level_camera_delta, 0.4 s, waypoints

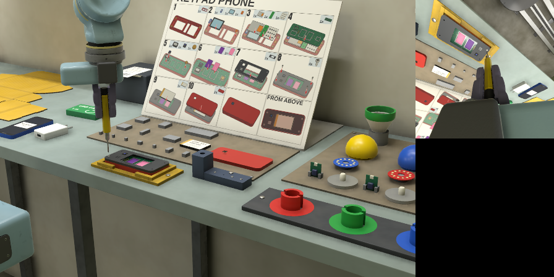R -183 317 1044, -1 100 -1, -98 -1 -21, 12. Base. Camera 421, -1 34 94, 100 2 0

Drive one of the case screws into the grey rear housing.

R497501505501395501488
